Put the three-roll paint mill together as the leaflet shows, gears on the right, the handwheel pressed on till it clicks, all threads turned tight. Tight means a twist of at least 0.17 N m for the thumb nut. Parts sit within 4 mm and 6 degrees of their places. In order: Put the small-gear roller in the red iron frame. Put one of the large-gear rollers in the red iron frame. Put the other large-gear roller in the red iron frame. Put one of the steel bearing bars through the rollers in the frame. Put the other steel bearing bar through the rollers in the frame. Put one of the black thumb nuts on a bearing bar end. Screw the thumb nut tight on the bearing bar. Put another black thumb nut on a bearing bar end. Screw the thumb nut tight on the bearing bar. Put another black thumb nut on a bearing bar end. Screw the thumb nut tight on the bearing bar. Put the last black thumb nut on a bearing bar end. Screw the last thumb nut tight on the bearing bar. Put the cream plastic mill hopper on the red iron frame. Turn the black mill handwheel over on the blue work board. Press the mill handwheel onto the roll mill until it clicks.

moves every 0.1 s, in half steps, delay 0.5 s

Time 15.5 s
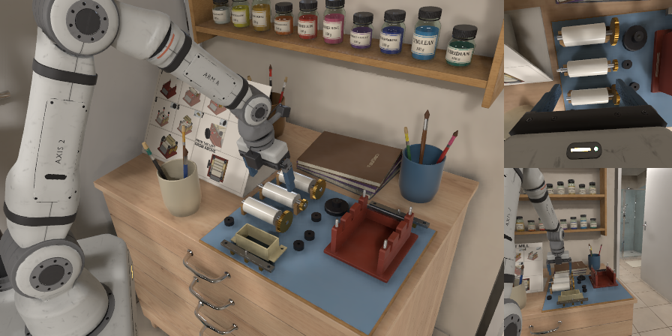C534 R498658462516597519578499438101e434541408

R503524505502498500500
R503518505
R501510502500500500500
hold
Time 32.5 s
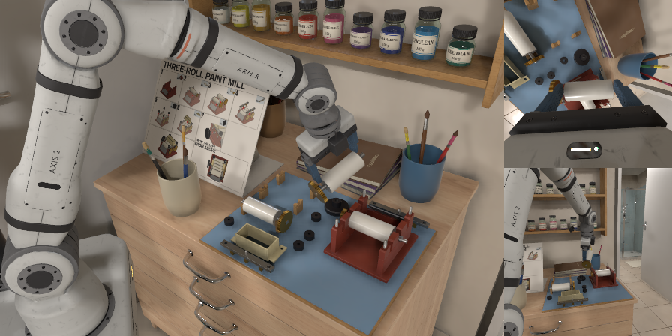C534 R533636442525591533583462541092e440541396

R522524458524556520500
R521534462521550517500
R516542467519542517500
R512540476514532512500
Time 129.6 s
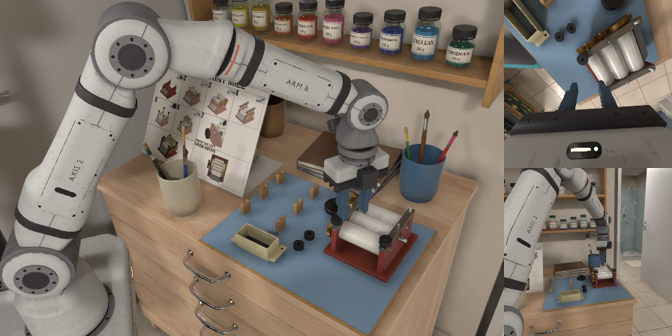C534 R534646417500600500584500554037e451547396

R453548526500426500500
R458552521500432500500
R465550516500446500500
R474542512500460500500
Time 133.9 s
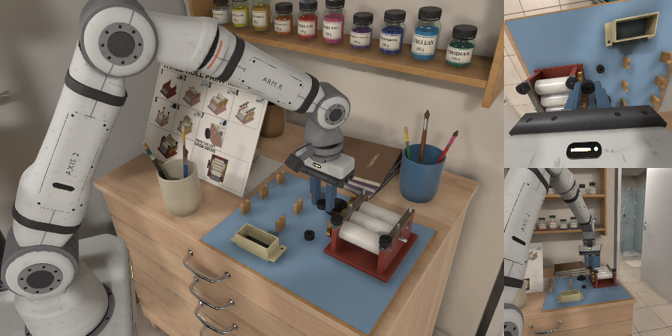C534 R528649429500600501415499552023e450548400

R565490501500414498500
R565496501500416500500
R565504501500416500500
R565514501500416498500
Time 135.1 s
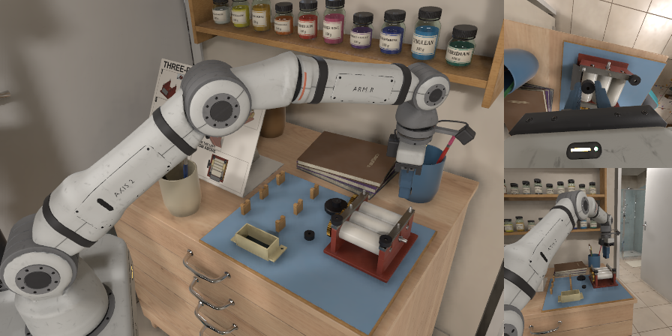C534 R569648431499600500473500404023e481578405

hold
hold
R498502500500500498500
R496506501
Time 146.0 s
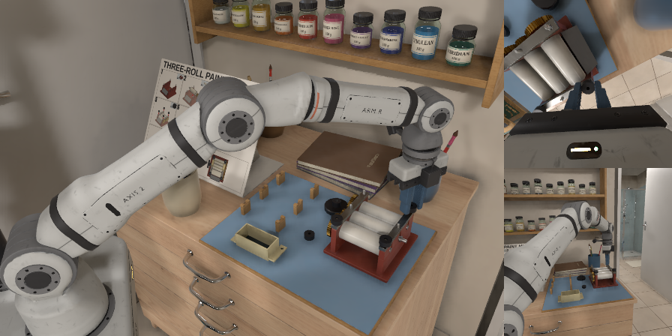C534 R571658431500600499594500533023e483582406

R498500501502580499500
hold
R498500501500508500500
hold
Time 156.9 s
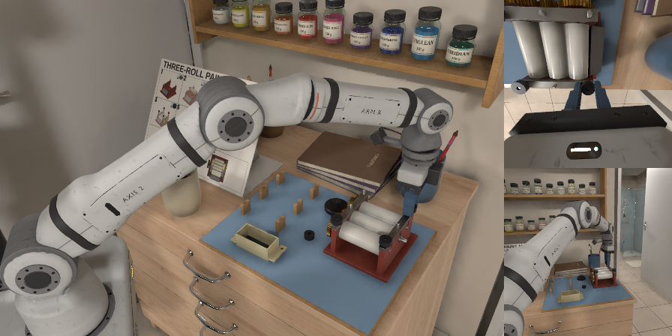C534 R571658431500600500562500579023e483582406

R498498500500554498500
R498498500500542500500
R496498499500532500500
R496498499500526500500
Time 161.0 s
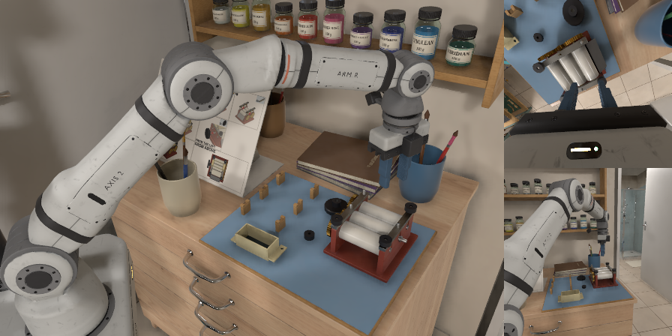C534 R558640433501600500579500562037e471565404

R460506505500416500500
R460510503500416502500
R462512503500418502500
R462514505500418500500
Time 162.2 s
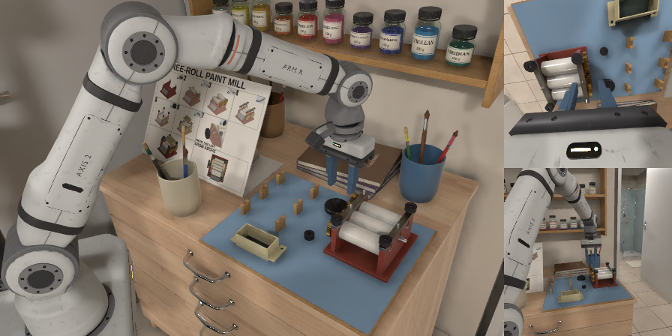C534 R532646435500600500417500555037e453550403

R466556504500426500500
R472554504500440500500
R479544501500456500500
R488524499500476500500
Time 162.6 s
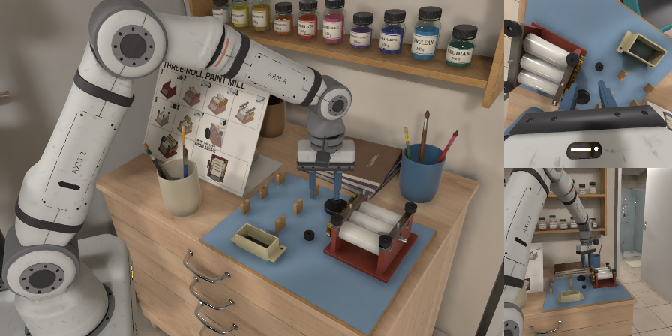C534 R524653436500600500400500495037e450548404

R496508501
hold
hold
R500512498
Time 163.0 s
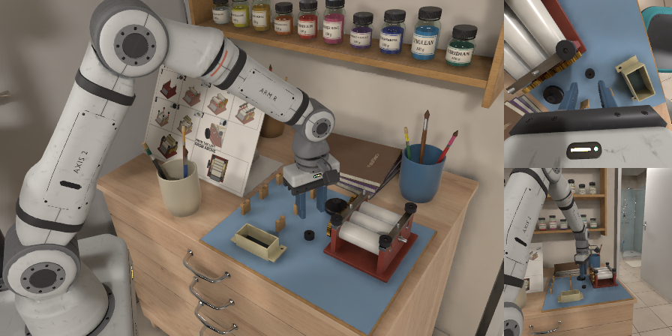C534 R518665437500600500412500452037e451549406

R503526497
R503538497500498502500
R503542497
R502538499
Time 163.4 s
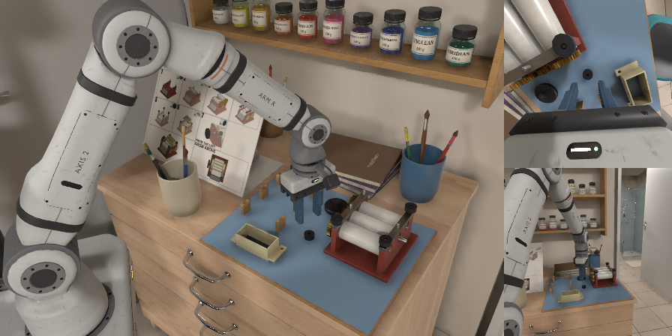C534 R517666437500600500414500449037e451549406

R500534498
R498526500
R498518500
R500508500
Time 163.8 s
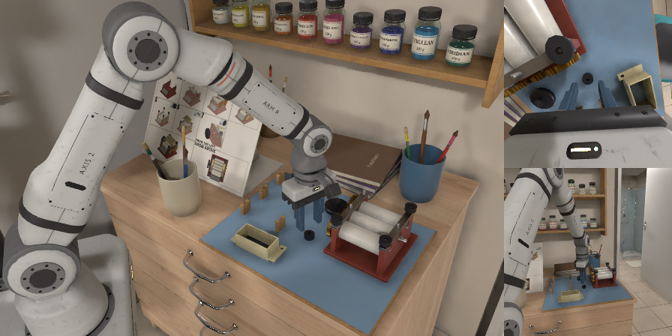C534 R518672436499600500415499448037e454552407

hold
R500500500
R500500500500500500463
hold
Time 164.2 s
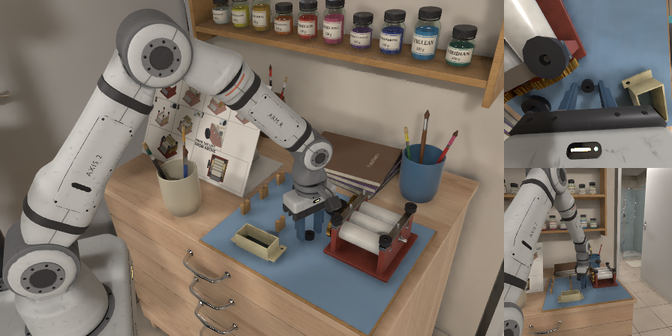C534 R518679436499600500415499448037e458555408

hold
hold
hold
hold
hold
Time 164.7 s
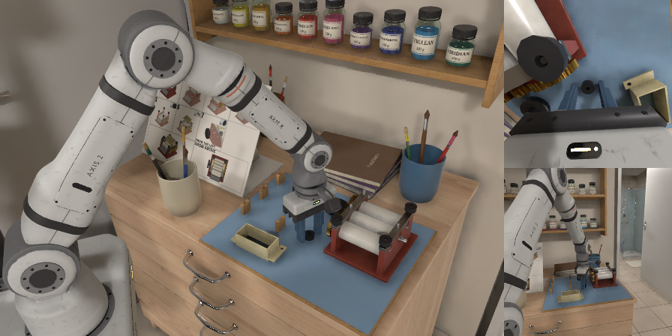C534 R518680436499600500415500448034e459555408

hold
R500490500
R500480500
R502466500
R505452503500496500500
R517438506500486500500
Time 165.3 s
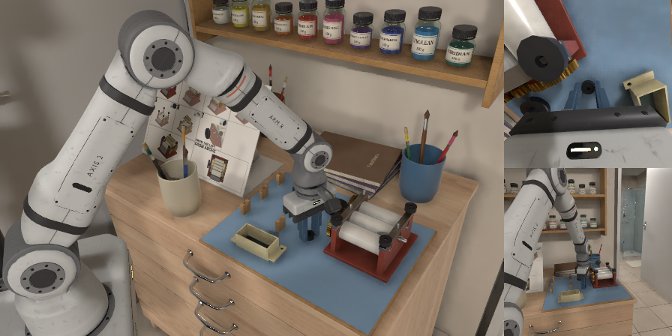C534 R518680436499600500415500448023e459555408

R530428511500476500500
R549426518498460500500
R566430524498448500500
R582442528500438500500
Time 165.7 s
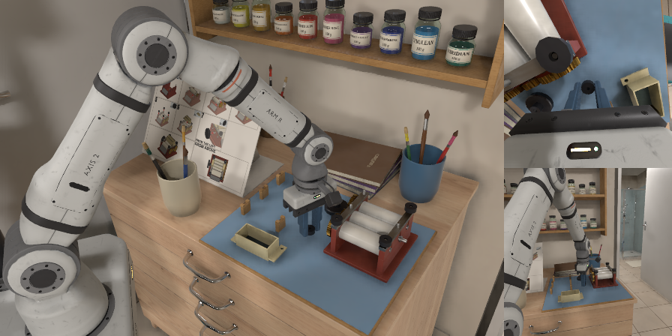C534 R518673436499600500415500447023e455553407

R588454529500432498500
R582474528500436498500
R570492525500446500500
R551508518500462500500
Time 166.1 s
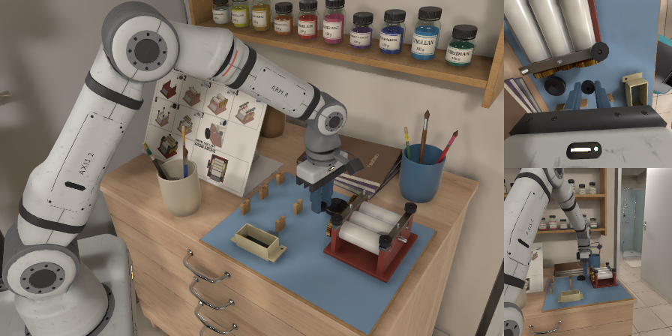C534 R528657440500600499433499425023e455553407

R530514511500476498500
R513508505500488498500
hold
R500500500
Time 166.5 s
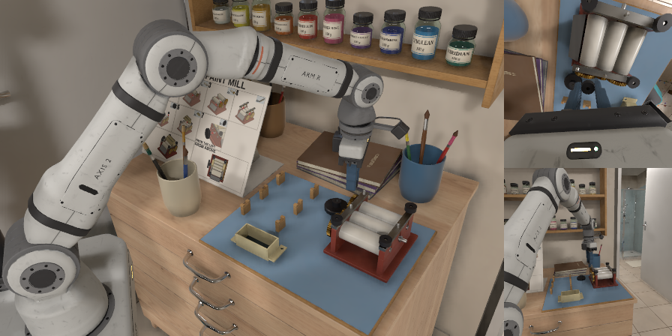C534 R546651447500600499474499403023e466562411

hold
hold
R499504498
R497508497502502500500
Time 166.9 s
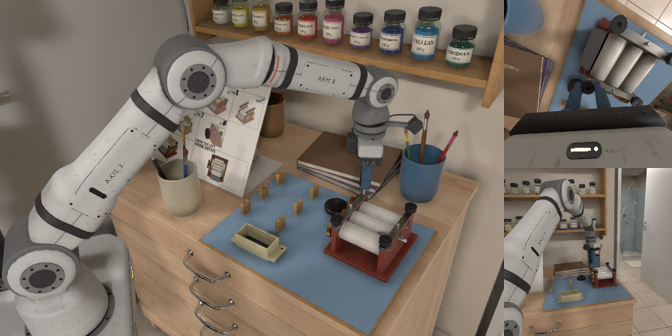C534 R550653448500600500486500401023e469566412

R499510498
R500510500
R500510500
R498510500
R498510500
R500510500
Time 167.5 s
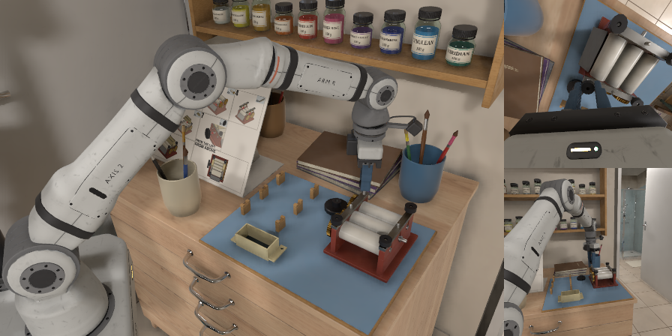C534 R550654448500600500485500401023e469566412

R500506500
hold
hold
R498502500500546500500
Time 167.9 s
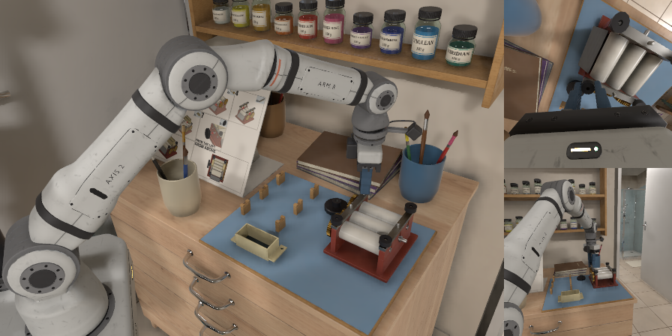C534 R550656448500600500485500401023e470567412

R498502500500592500500
R498502500502610500500
R498502500502612500500
R498502500502612500500
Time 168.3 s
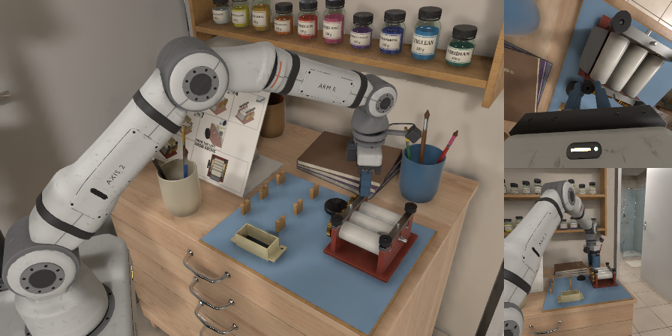C534 R550657448500600500485500401023e470567412

R498502500502612500500
R498502500502612500500
R498502500502612500500
R498502500502612500500
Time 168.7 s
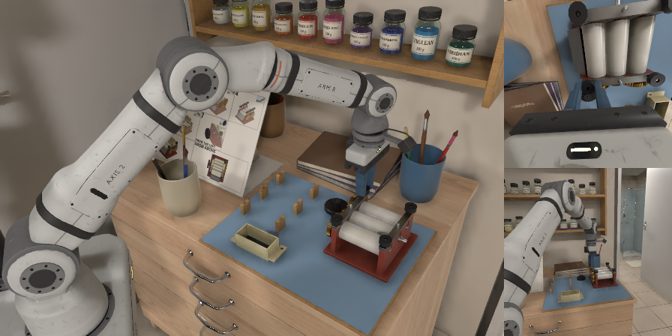C534 R550657448500600500428500430023e470567412

R498502500502612500500
R498502500502612500500
R498502501501612502500
R498502501501612502500
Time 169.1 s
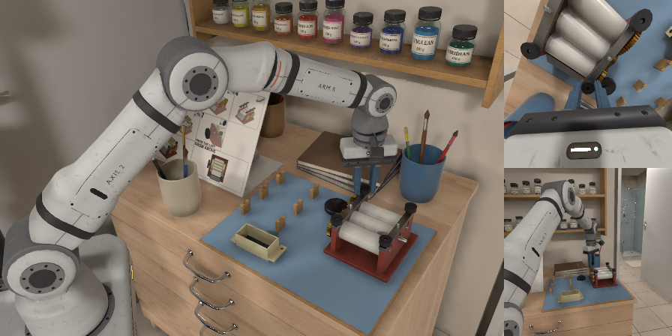C534 R550657448500600500401500517023e470567412

R498502501501612502500
R498502501502612500500
R498502501502612500500
R498502501504612501500
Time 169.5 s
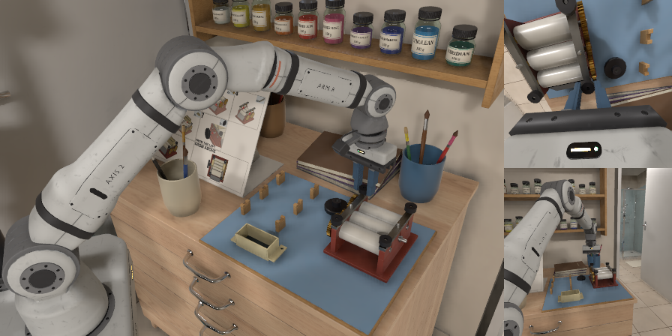C534 R550657448501600500438500579023e470567412

R498502501504612501500
R498502501502612500500
R498502501502612500500
R498502501504610501500
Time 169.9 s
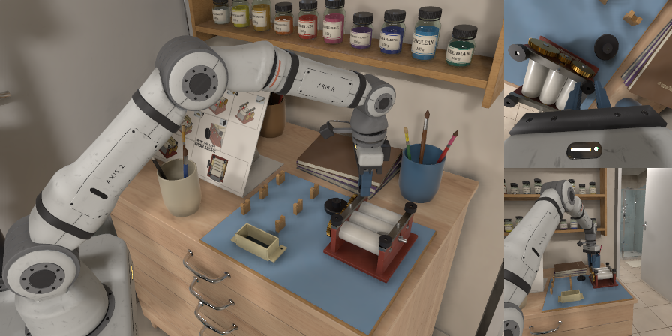C534 R550657448501600500527500596023e470567412

R500502502504610501500
R500502502502612500500
R500502502502612500500
R500502500502612500500
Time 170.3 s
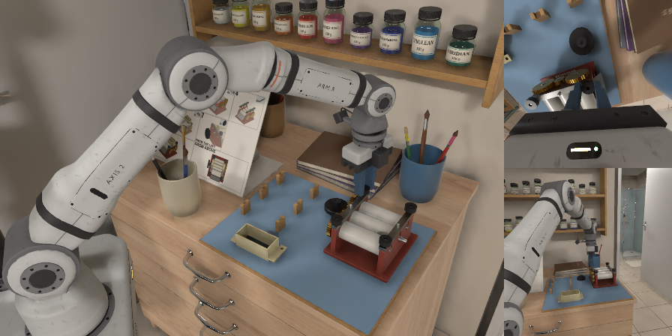C534 R550657448501600499585500553023e470567412

R500502500502606500500
R500502500500566500500
R500502500500524500500
hold
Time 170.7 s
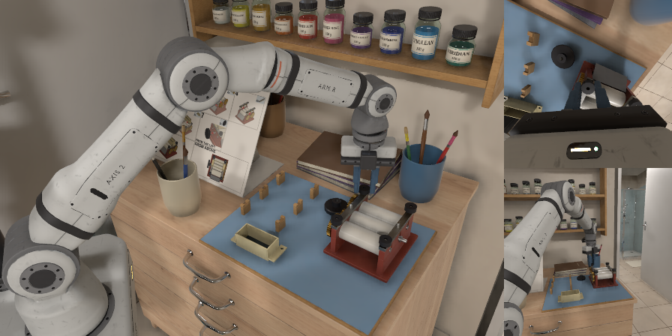C534 R550657448500600500596500474023e470567412

hold
R498502501500500500510
R498502501500500500509
hold
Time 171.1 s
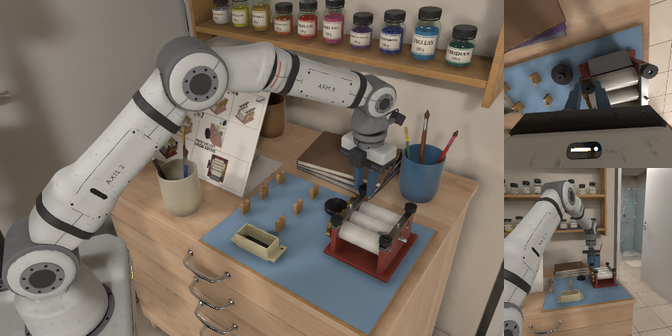C534 R550657448501600500564500423023e470567412

R500500500
R502498499500492500500
R500498500500454500500
R500500502500414500500
R500500500500396500500
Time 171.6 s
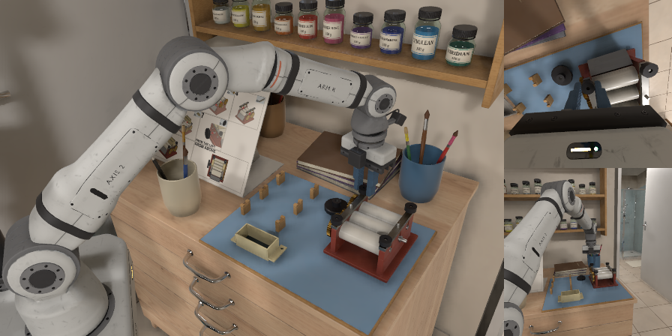C534 R550657448500600500564500423027e470567412

R500500500500392500500
R498498500500392500500
R498498500498392500500
R500500500498392500500
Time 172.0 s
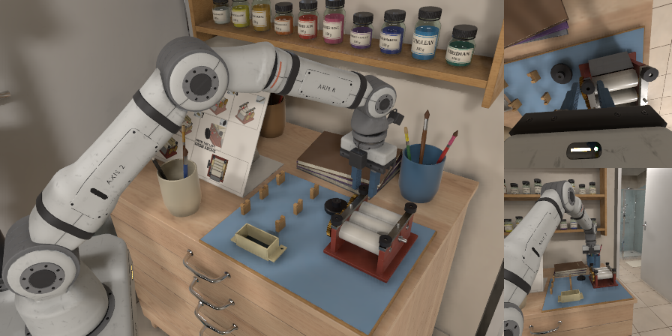C534 R550658448500600500580500440032e470567412

R500500500500392500500
R498500500500392500500
R498498500500392500500
R500500500500392500500
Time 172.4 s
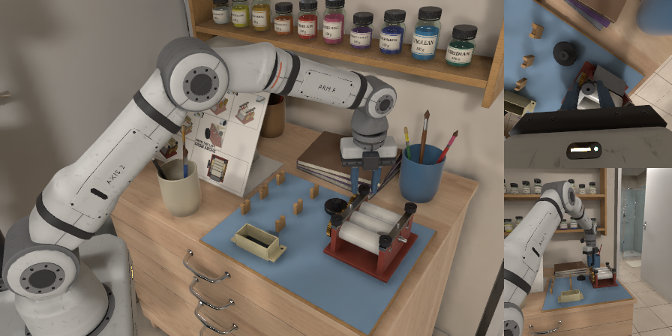C534 R550657448500600500599500517032e470567412

R500500498500392500500
R499500498499392498500
R498498500499392498500
R500498500500392500500
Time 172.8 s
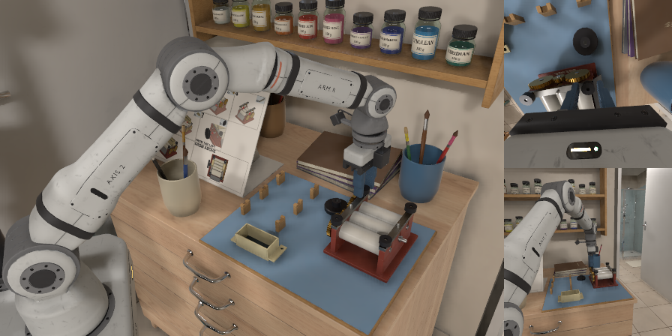C534 R550658448500600500563500577032e470567412

R500500500500392500500
R500500500498392500500
R500500500498392500500
R500500500500392500500
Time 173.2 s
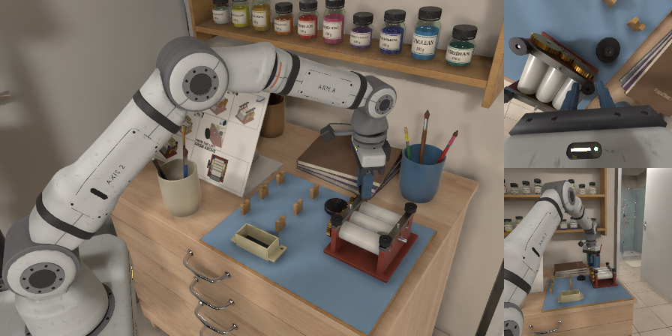C534 R549658448500600500487500599032e470567412

R500500498500392500500
R500498498499392498500
R502500500499392498500
R500500500500392500500
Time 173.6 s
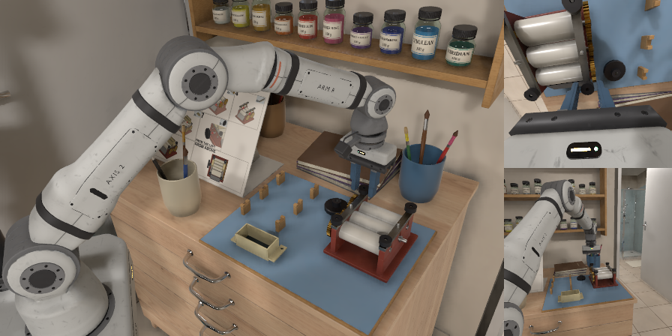C534 R549657448500600500413500550032e470567412

R500500500500392500500
R500498500500392500500
R500498500498392500500
R500500500499392498500
